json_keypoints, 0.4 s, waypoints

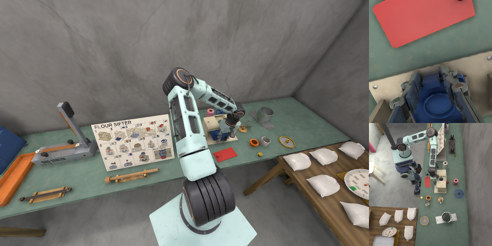R 281 -394 35, 8 -2 -100, 33 94 0, 37. Base. Camera -12 93 728, 59 -36 -73, -52 -85 0
{"arm": {"points": [271.3, -391.0, 154.7, 271.2, -420.9, 35.0, 290.2, -366.7, 35.2]}, "base": [0.0, 0.0, 0.000]}

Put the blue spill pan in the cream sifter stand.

{"arm": {"points": [252.3, -392.6, 173.0, 246.6, -420.5, 53.0, 257.6, -364.3, 53.0]}, "base": [0.0, -0.1, 0.000]}
